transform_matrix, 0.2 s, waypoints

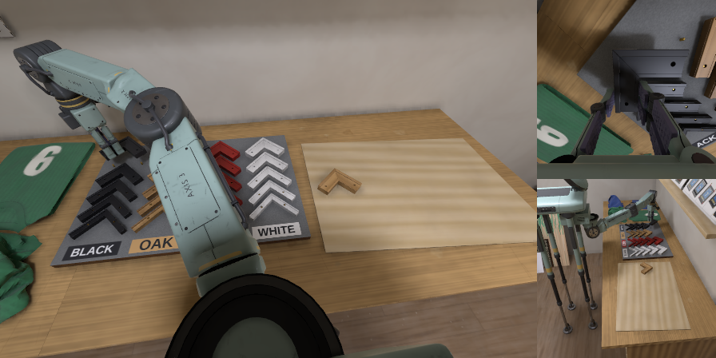R 785 398 91, 0 0 -100, -72 -69 0, 35. Base. Head -8 50. Camera 233 -11 526, 64 -9 -77, -14 -99 0
matrix: 0.692 -0.722 -0.001 0.785 -0.722 -0.692 0.004 0.398 -0.004 -0.002 -1.000 0.091; gripper: 0.035
base: 0.000 0.000 0.000
head: -0.141 0.872

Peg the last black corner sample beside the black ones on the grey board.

matrix: 0.692 -0.722 0.000 0.784 -0.722 -0.692 0.005 0.398 -0.003 -0.003 -1.000 0.091; gripper: 0.027
base: 0.000 0.012 0.000
head: -0.139 0.871
